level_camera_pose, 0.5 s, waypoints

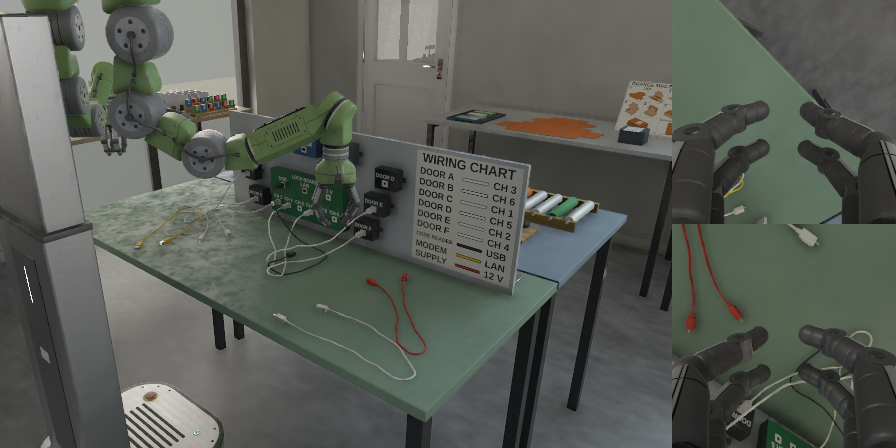R -1 479 1224, 0 100 1, -100 0 -8, 24, tips 18 -20 147, 18 20 147, -18 20 147, -18 -20 146. L -768 478 1879, 1 100 0, -6 0 100, 24, tips 19 20 147, 18 -20 147, -18 -20 147, -18 21 147. Base. Camera 665, 0 37 93, 100 0 0
R500620556500600501400500492024t500500500i500500500m500500500r500500500 L308620720501600500494500600024t500500500i500500500m500500500r500500500 B500500500

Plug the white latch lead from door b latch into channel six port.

R499619557500600500400500492024t500499500i500501500 L307620721501600500494500600024t500501500m500500501 B503541500
